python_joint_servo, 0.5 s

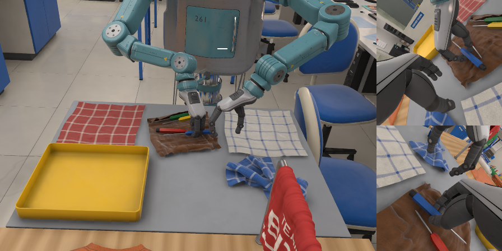R joints 61 19 -77 92 29 -65 49, 515 -5 30, 0 0 -100, 90 43 -1, 13, tips 15 31 125, 21 59 126, 5 58 125. L joints 90 33 -105 84 95 -30 -25, 567 93 83, 15 0 -99, -37 93 -6, 61, tips 15 -9 124, 21 -85 125, 4 -85 125. Torso joints 309. Base. Camera 1446 62 685, -82 -8 -56, -13 99 5
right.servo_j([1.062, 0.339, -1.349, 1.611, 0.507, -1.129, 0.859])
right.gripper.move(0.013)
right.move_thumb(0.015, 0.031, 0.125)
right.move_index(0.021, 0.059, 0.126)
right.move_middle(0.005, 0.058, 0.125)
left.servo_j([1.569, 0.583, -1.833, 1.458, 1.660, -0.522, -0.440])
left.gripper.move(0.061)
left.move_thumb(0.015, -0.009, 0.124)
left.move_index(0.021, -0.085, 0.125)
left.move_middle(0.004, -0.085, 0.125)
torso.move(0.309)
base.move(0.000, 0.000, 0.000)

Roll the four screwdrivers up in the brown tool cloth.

right.servo_j([1.030, 0.352, -1.356, 1.625, 0.473, -1.114, 0.872])
right.gripper.move(0.000)
right.move_thumb(0.016, 0.046, 0.121)
right.move_index(0.020, 0.051, 0.123)
right.move_middle(0.004, 0.054, 0.124)
left.servo_j([1.568, 0.583, -1.833, 1.458, 1.661, -0.522, -0.441])
